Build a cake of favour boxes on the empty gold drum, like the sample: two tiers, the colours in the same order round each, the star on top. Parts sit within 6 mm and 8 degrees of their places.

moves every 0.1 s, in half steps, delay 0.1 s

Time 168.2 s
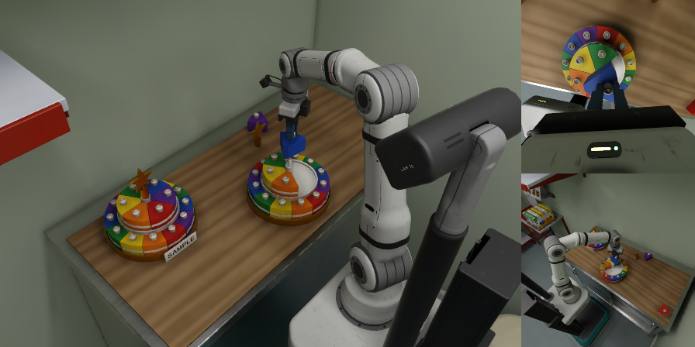C543 R524705516500600500535500594018e558617433

R510528529502482500500
R502540512
R501544504500498500500
R500532500
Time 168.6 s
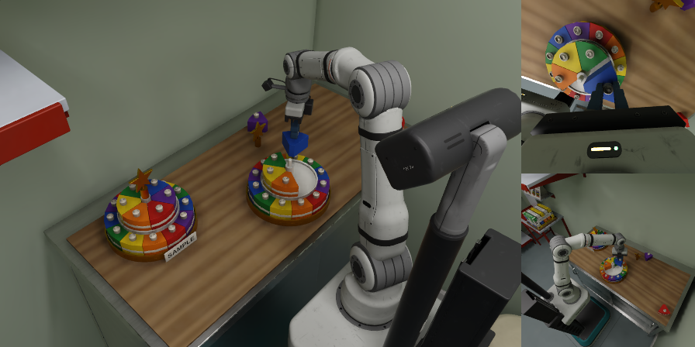C543 R526712522500600501523499597018e557619440

R500514500
hold
hold
R500500500
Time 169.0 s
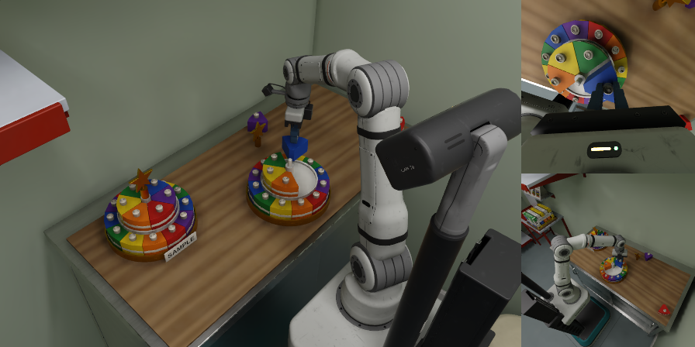C543 R526715522500600501523499597018e556620441

hold
R500502500
R502508498500502500500
R502516498
R502526498
R500532498
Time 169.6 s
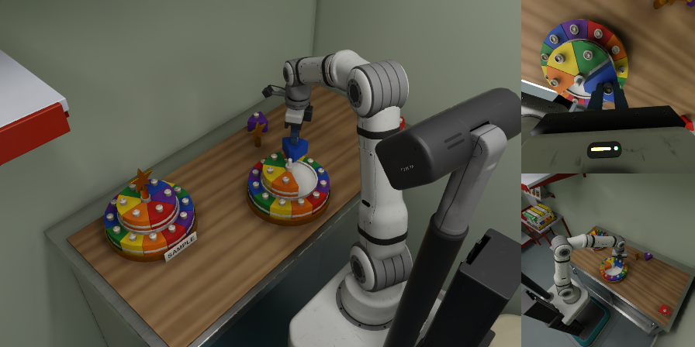C543 R526716522500600501524499597018e556620442

R499534496
R497532494
R497528494
R497524494
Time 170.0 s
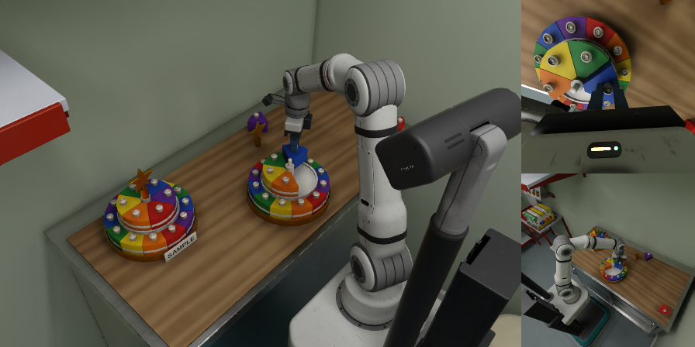C543 R526723521500600501524499597018e555621444

R499522496
R500518498
R500512500
R500506502
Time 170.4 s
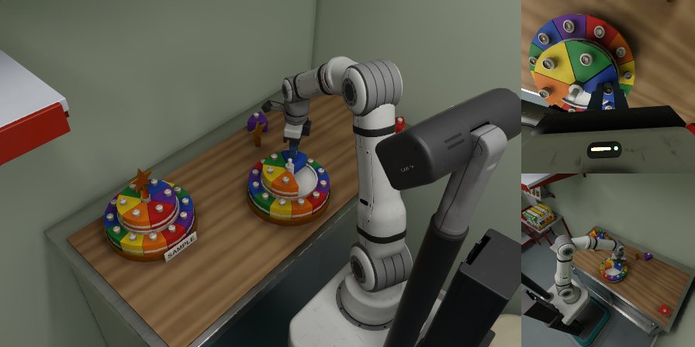C543 R526728520500600501524499597018e555622446

R500502500
hold
hold
R500500500500500500510
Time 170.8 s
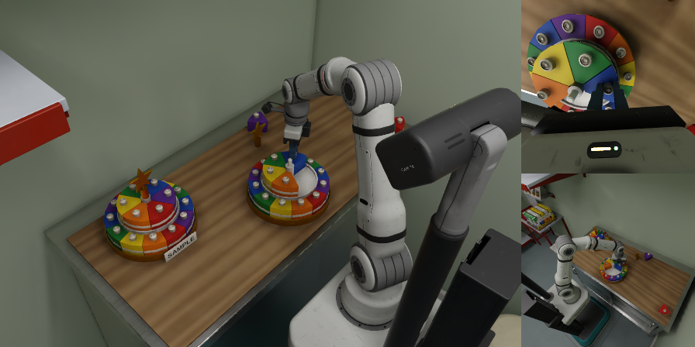C543 R525729520500600501524499597018e554622446

R500502500500500500508
hold
hold
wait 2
R500490500
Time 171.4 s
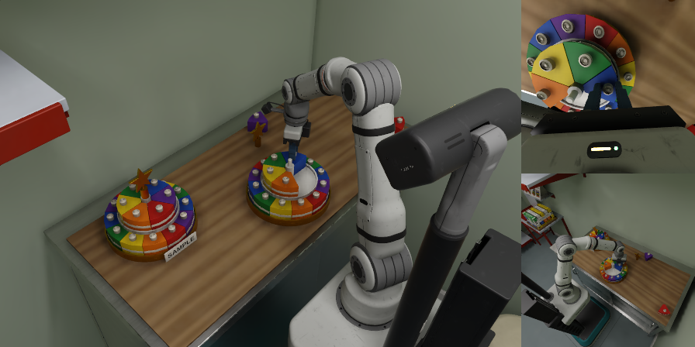C543 R525729520500600501524499597026e554622446

R500480500
R499466504500502500500
R496462513500502502509
R487472534501506504500
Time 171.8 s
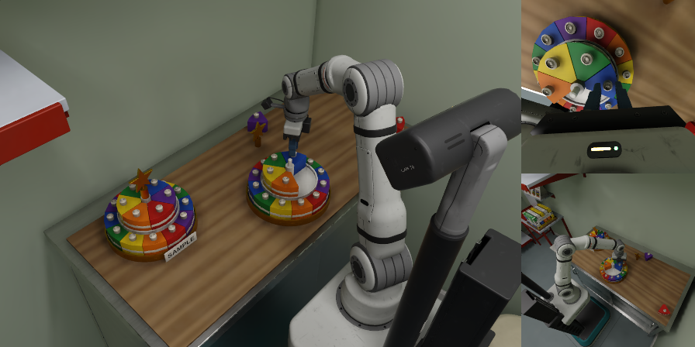C543 R525724521500600501525499597026e555621445

R478488556501508506500
R467500582503512508500
R461502597503514510500
R458500603506516511500
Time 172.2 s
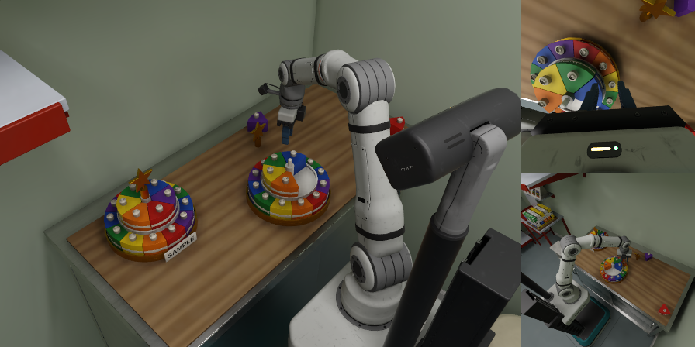C543 R520722534495600502531499595035e553624451

R459500607506516511500
R459500607506518511500
R459500607506518511500
R457500607506516511500
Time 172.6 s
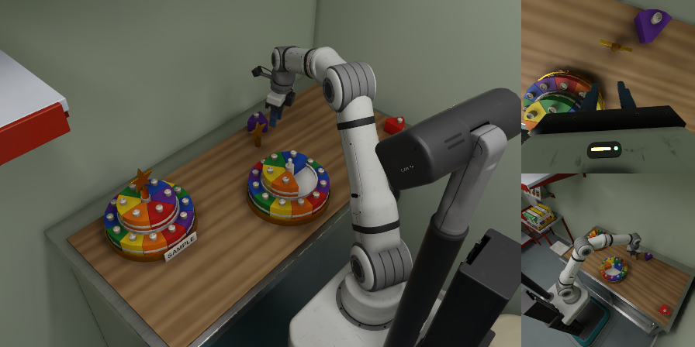C543 R511722556488599506543499590035e548634467

R457500607508516511500
R459504607508516511500
R459512605508516511500
R463532594507514509500
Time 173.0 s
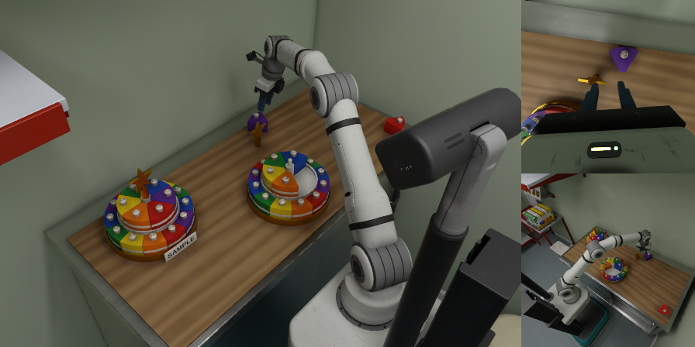C543 R502722578482598512553499585035e544650482

R469552577507512507500
R479560552505508505500
R488554530503506504500
R496534513
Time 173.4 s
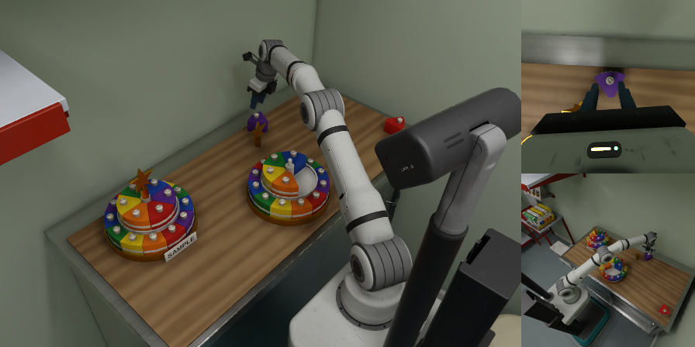C543 R497732592478596516559499581035e540669494

R499514504
R500502500
hold
hold
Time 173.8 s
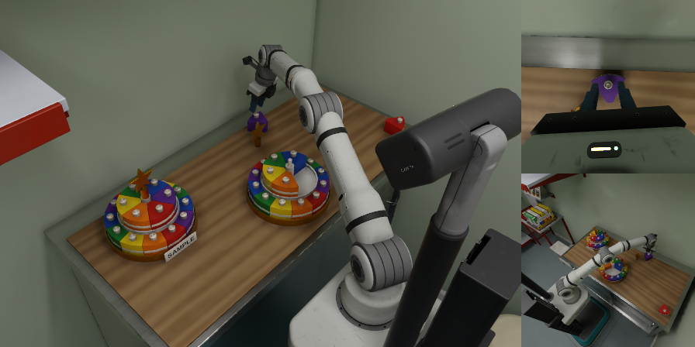C543 R496736593478596517560499580035e540672496

hold
R500512498
R500526498
R500536498500498500500
R500534500502498500494
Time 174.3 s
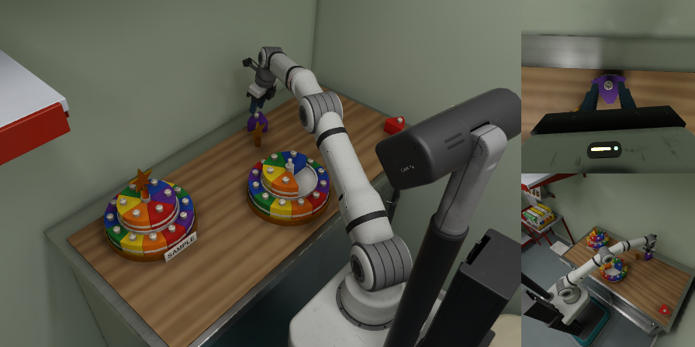C543 R496738593478596517560499580035e539672496

R502526500
R502516500
R500506500
R500502500
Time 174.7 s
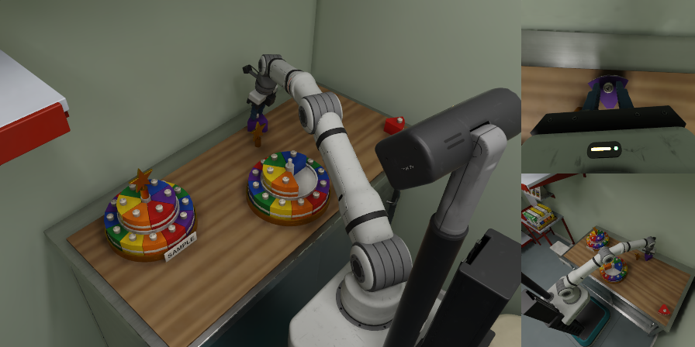C543 R496744593478596518559499581029e539673496

R500500500500500500486
hold
hold
hold
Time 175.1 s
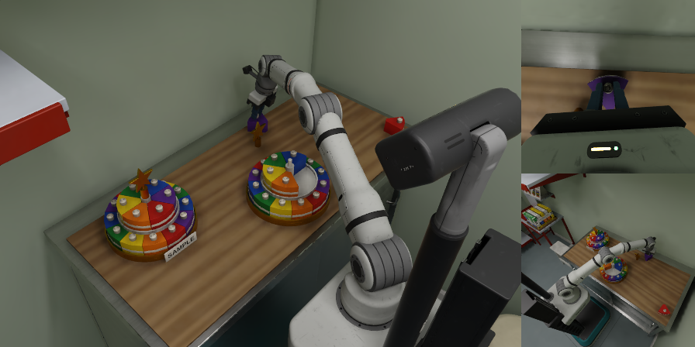C543 R496744593478596518559499581018e539673496

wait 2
R502496498
R506490497500504500500
R519474491500514500500
R538460482500528500500
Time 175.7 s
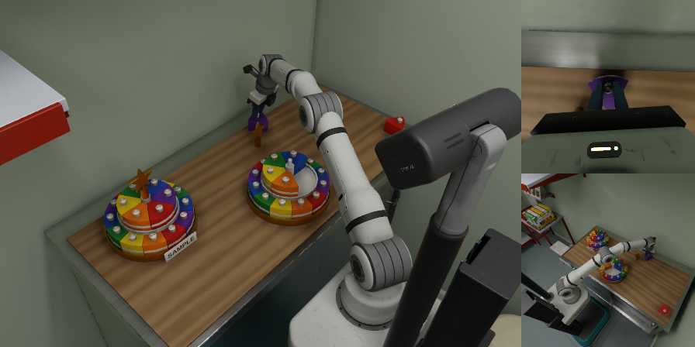C543 R497743593478596518561499579018e540672496

R566442466500548500500
R585432447500564500500
R592426426500576500500
R586428409498580500500
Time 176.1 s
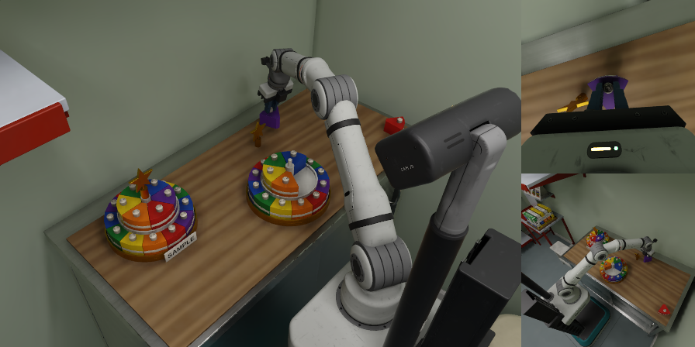C543 R511731585486596525586499552018e545654486

R570430395498582500500
R556432387498584500500
R543436379498586500500
R534446374498586498500
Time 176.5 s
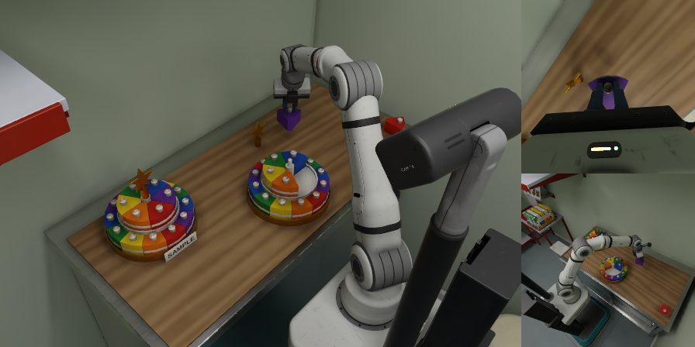C543 R525717563501596529600501494018e551632465

R528462371498586498500
R521478370498588498500
R521490370498588500500
R524496373498586500500
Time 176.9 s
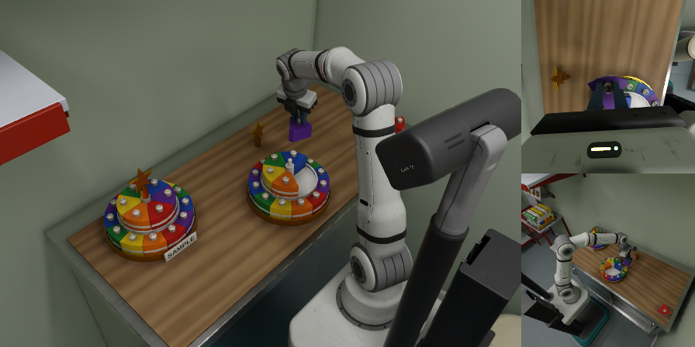C543 R531710536517596522578501437018e554621445

R528498385498578498500
R526500403498566498500
R521502436498546500500
R513504464498528500500
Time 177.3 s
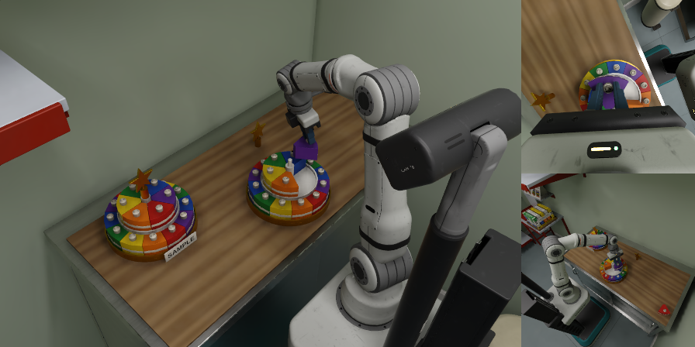C543 R537710514526596511536501407018e558617432

R506514485498512500497
R501522496
R500518500
R500510500
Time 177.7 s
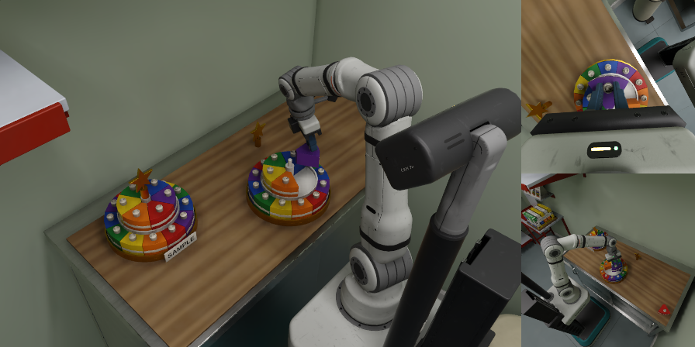C543 R538713511526596508529500404018e559616430

hold
hold
hold
R500508498500494500500
R499516496500490500500
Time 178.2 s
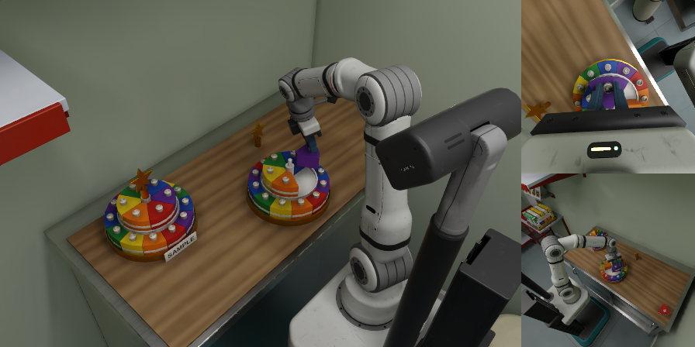C543 R538714511526596508529500404018e559617431

R497526496500492500500
R498534498
R496536501
R494530501
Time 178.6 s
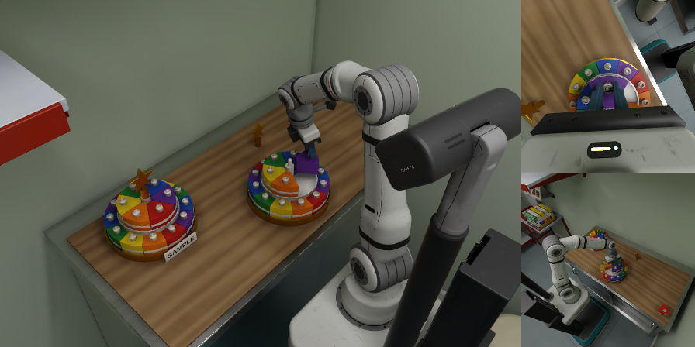C543 R538720510526596509533500406018e558617432

R494526499
R494524499
R496522501
R498518500
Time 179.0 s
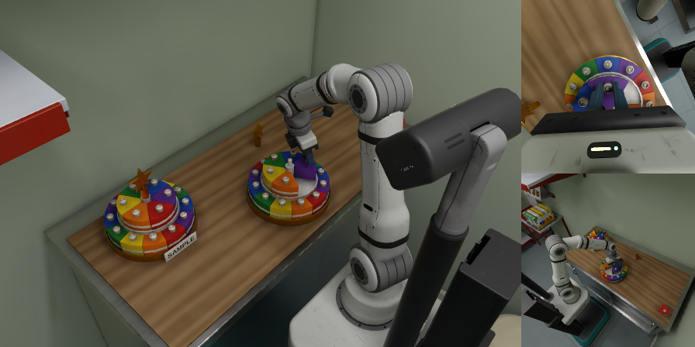C543 R537726510526596509533500406018e556618435

R500512500
R500506500500500500508
R500504500
hold
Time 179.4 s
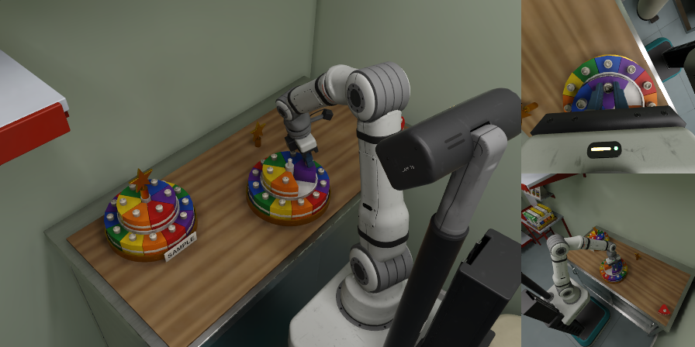C543 R537728510526596509533500406018e555618437

hold
R500498500
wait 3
R500490500
R500480500
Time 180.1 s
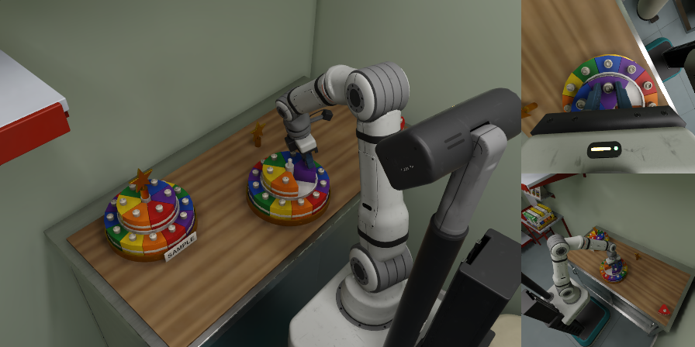C543 R536728510526596509533500406026e555618437

R505468503
R511464508500500500509
R530474524498498502500
R550488541
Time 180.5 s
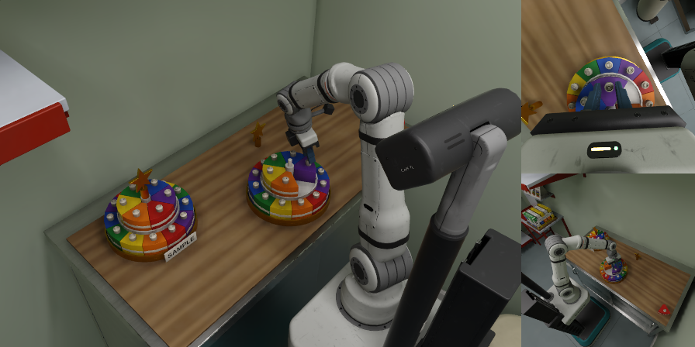C543 R537723511526596510534500406026e557618434

R569498559499500504500
R579500569499500504500
R585500572499498504500
R588500574501498504500
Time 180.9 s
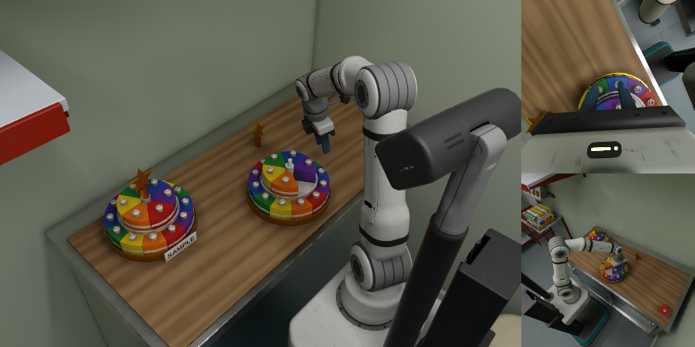C543 R550721522523597508534500406035e560619440

R590500574501498504500
R590500574499498504500
R588500576
R588500576498500502500
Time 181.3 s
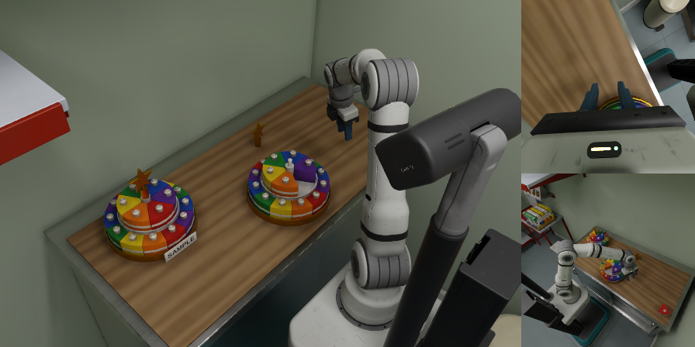C543 R569721538519598508536500407035e565623450

R588500574499500504500
R588500574501498504500
R588500574501498504500
R588500574499498504500
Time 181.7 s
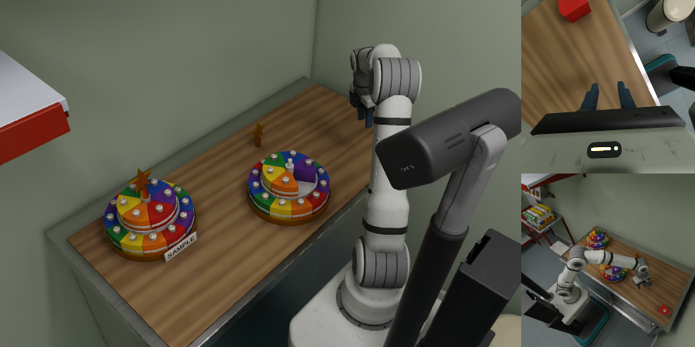C543 R587721553516598507536500407035e572630463

R588500574499498504500
R588502574
R588504574501500504500
R585514572499500504500
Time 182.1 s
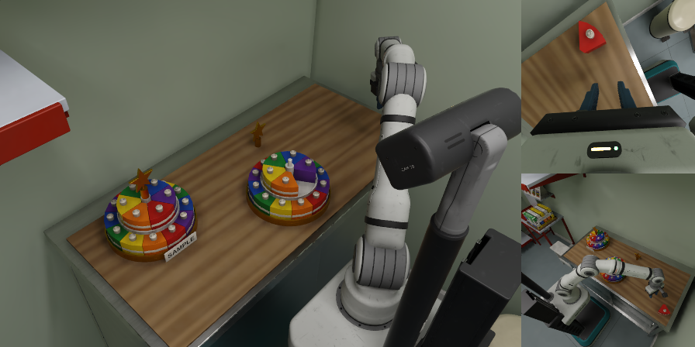C543 R605721569513599505537500407035e581641477

R578536565499498504500
R565556555
R542562538
R523556521
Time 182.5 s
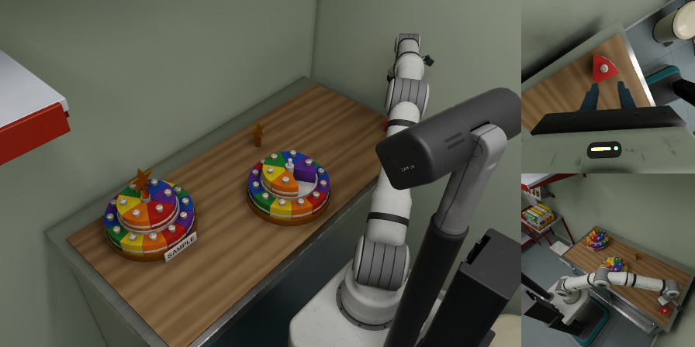C543 R621728583510599504538500408035e591660491

R509534509
R502514502
R500502500
hold
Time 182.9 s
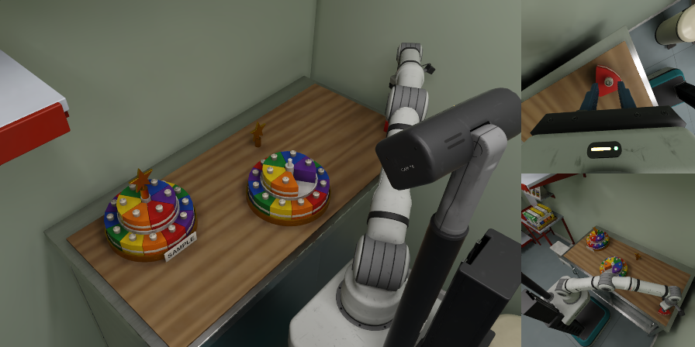C543 R625736586511599505538500408035e593666494

R500500500500500502500
hold
hold
R502512500
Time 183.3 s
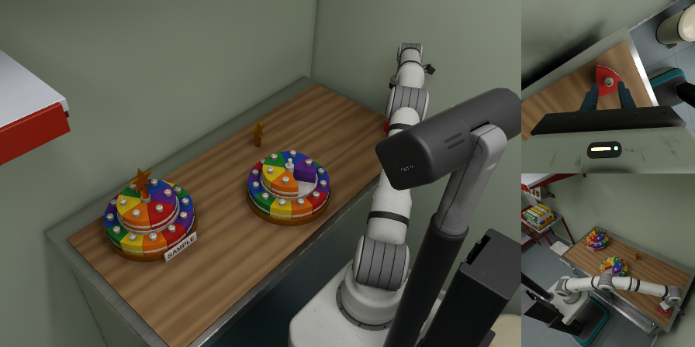C543 R625736586510599505538501408035e594667494

R502526500
R502536500
R500534500500500500494
R500526500
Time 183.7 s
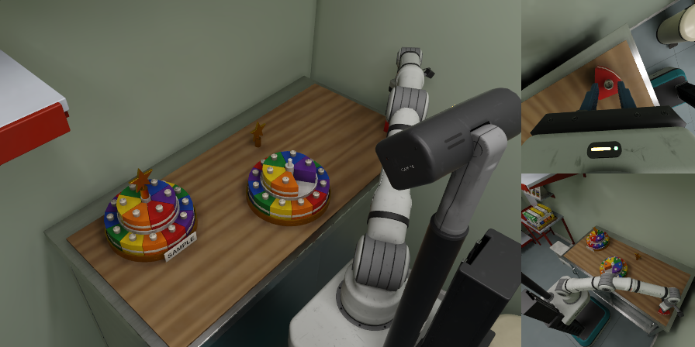C543 R625741586510599505538501408035e594668495

R500516500
hold
hold
R500500500500500500486
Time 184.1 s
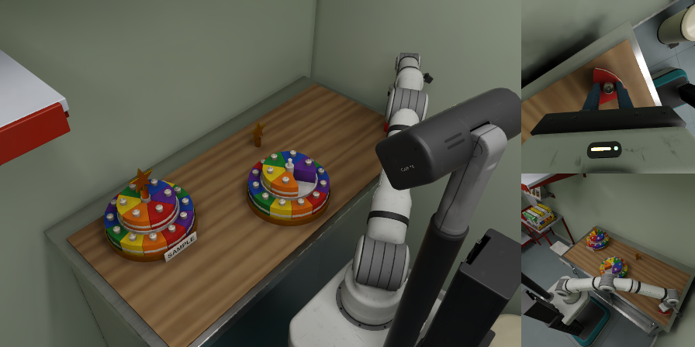C543 R625745586510599505538501408029e594669495

hold
hold
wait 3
R500496498500500500497
R497490496
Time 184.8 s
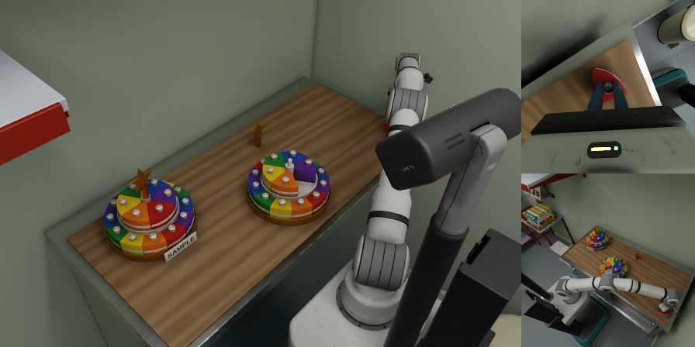C543 R625745586510599505538501408018e594669495

R488476488500502500500
R474460475500504500500
R455446456500506500500
R441438442500508500500
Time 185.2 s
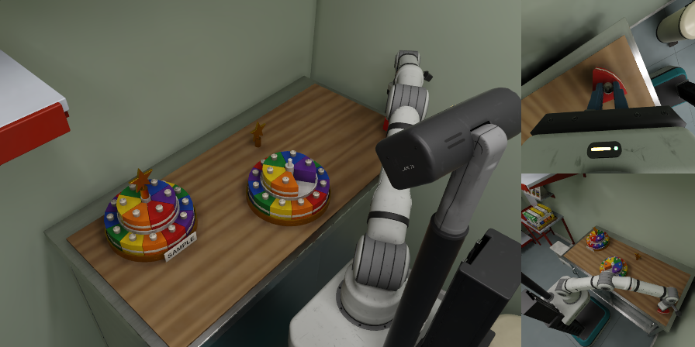C543 R622740583510599505537501407018e592663493

R434434433500510500500
R431436431498510500500
R429438429498510500500
R429438429498510500500
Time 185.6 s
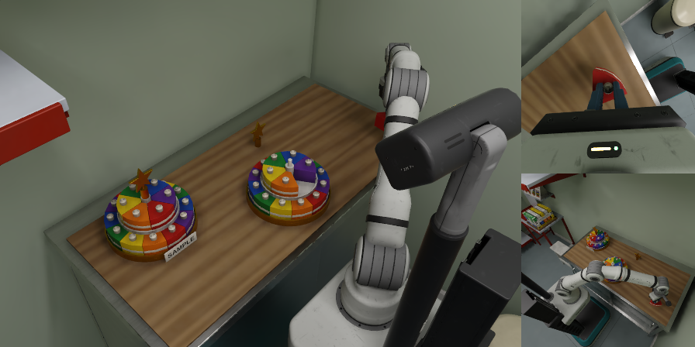C543 R609727570510599504531501405018e584645480

R429440429500510500500
R429444429500510500500
R425454426498510500500
R422466422498512502500
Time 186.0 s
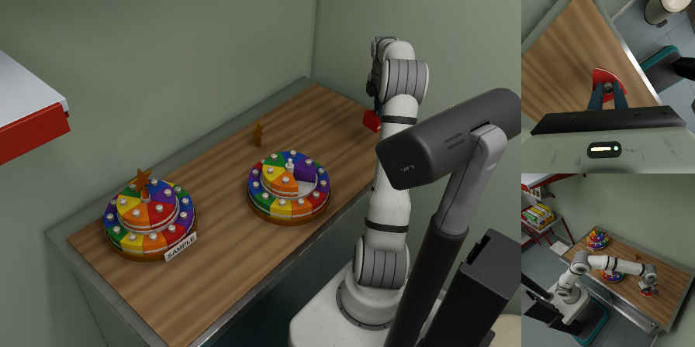C543 R595715555511599504524501403018e576631465

R420482421498512502500
R419492419500512500500
R417498419498512500500
R417498417498512500500
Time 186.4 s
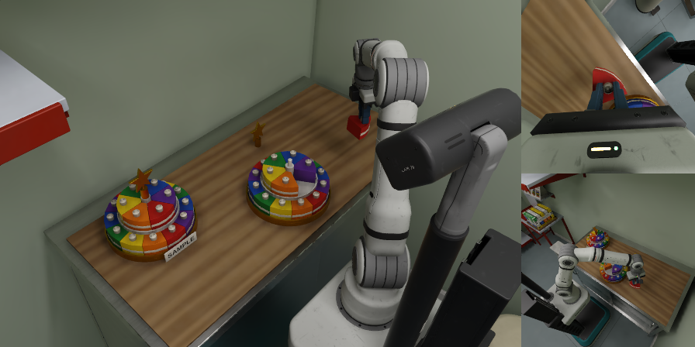C543 R578711538511599503516501401018e570622449

R417498419498512500500
R417498419500512500500
R417500419500512502500
R417500419498512502500
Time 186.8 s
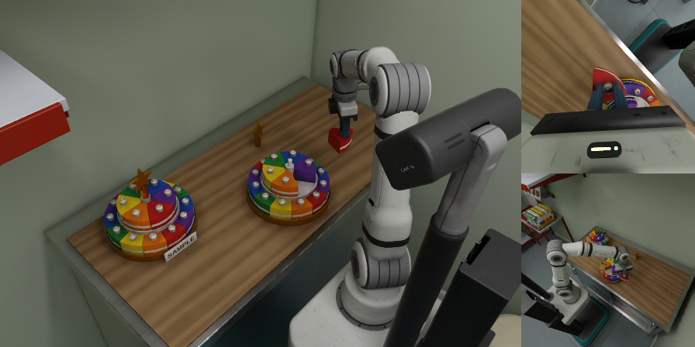C543 R561711521511599502507501400018e565617435

R417500419498512502500
R418500421500510500500
R427498428500510500500
R437498440498508500500
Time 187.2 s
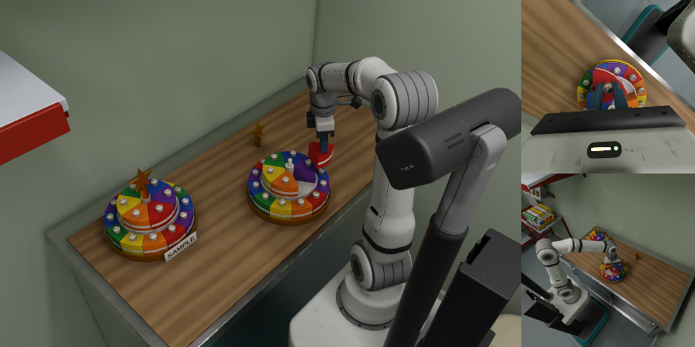C543 R544711504511599501499501400018e564615423

R456502460498506502500
R474506477498504502500
R491514491
R498520498
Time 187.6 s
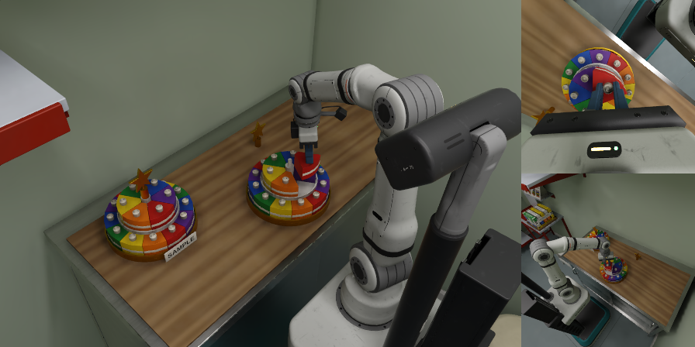C543 R534711495510599500494501400018e564614418

R500518500
R500510500
hold
hold
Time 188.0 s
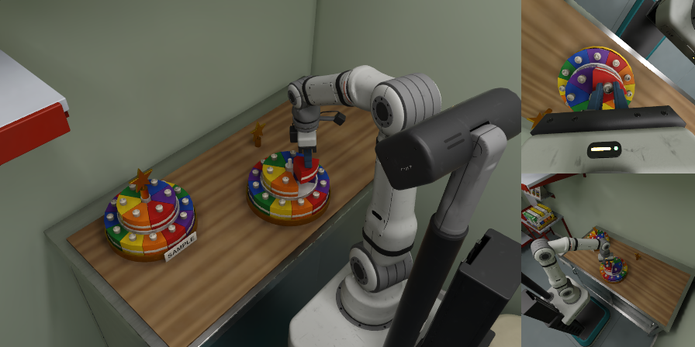C543 R534715494510599500494500400018e564614420

hold
R500508500
R500518500502500498500
R498528500
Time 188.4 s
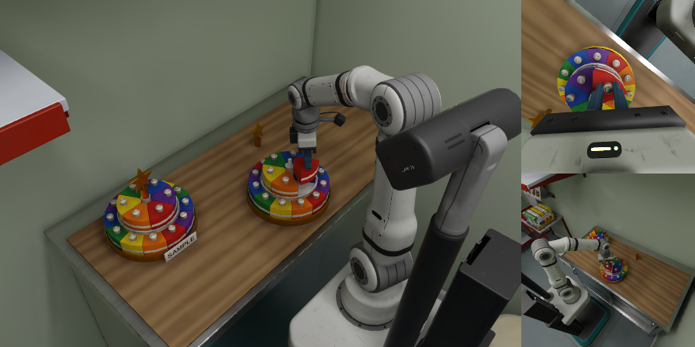C543 R534716494510599500494500400018e563614420

R498532500
R496534503
R497532505
R495528505
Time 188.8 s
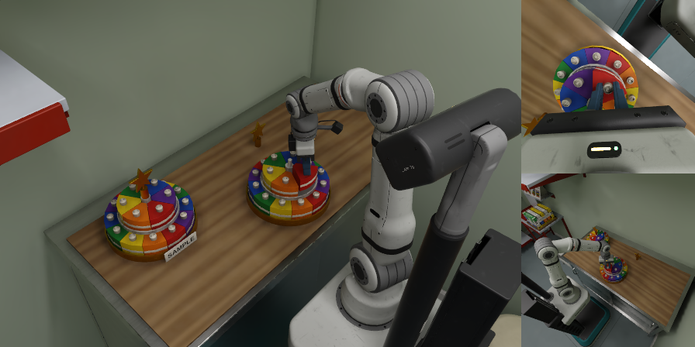C543 R533723495511599500494501400018e562615423

R496524503
R498520500
R498518500
R500514500
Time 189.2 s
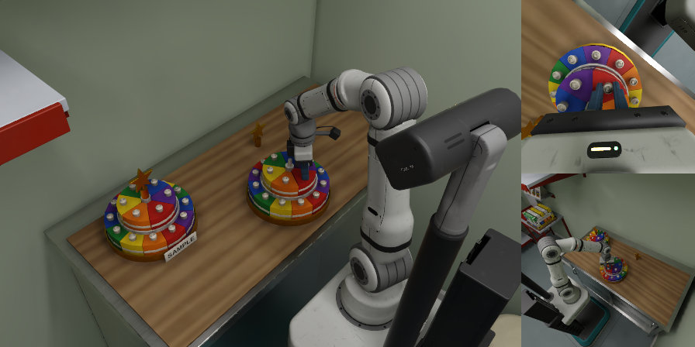C543 R533728495511599500494501400018e560616427

hold
R500502500
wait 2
R500502500500500500508
hold
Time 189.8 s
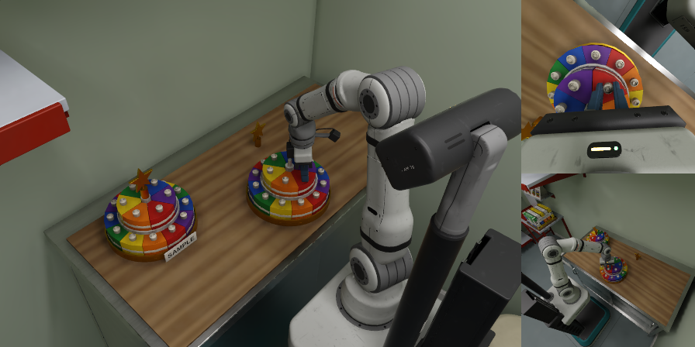C543 R533729495511599500494501400018e559616428

hold
hold
hold
hold
R500492500
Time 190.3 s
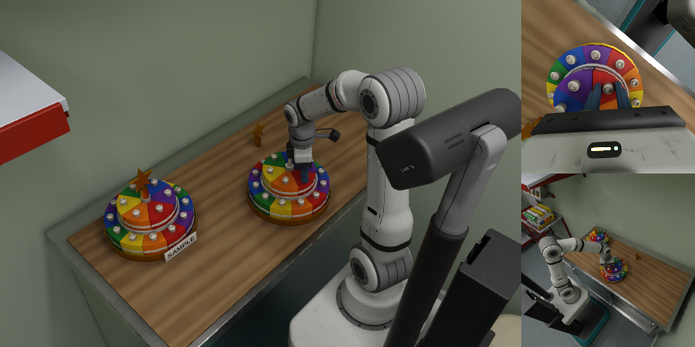C543 R533729495511599500494501400026e559616428

R500484500
R501470504
R501462510500498500504
R500470528500492502500
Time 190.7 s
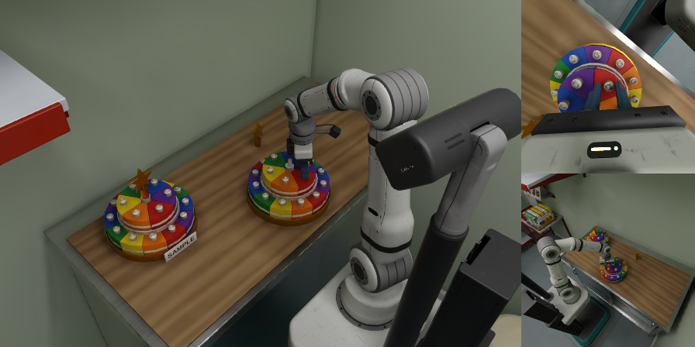C543 R533725496511599500494501400026e560616426

R499486549498484502500
R492496572498478502500
R485500589501472504500
R474500599501468504500
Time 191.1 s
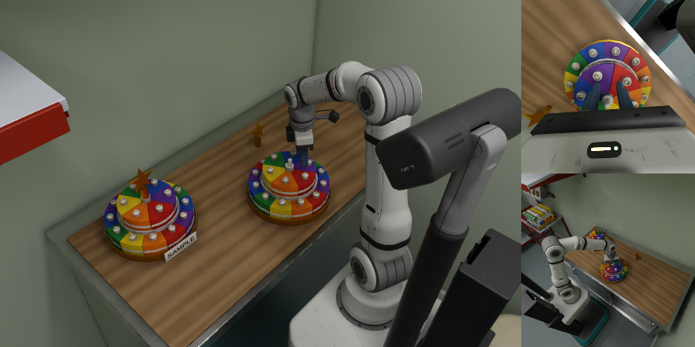C543 R532722507509600501506500400030e559617431

R466500600501466504500
R456500597499466504500
R449500592499468504500
R442500589501468504500
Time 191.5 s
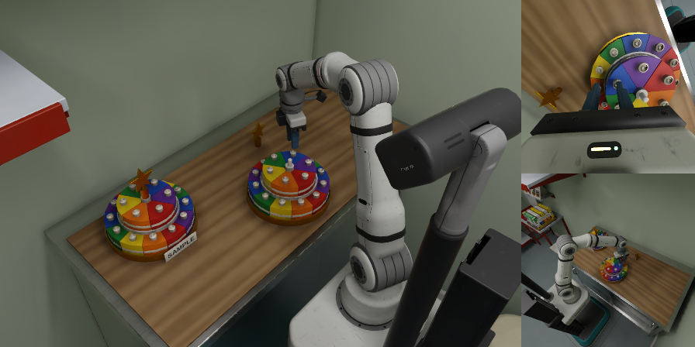C543 R524721528506600502530500405030e553622447

R438500588501466504500
R438500586499466504500
R438500586499468504500
R440500586499468504500
